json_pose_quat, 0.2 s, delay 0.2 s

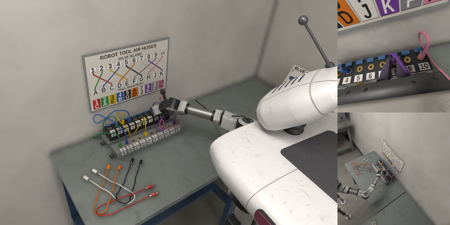R 977 -15 111, 78 10 -62, 13 -99 1, 14. Base. Camera -142 542 1025, 69 -41 -60, -47 -88 6
{"arm": {"position": [0.977, -0.015, 0.111], "rotation": [0.024, -0.898, -0.063, -0.434], "gripper": 0.014}, "base": [0.000, 0.000, 0.000]}

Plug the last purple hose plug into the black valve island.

{"arm": {"position": [0.978, -0.015, 0.089], "rotation": [0.024, -0.904, -0.063, -0.423], "gripper": 0.000}}
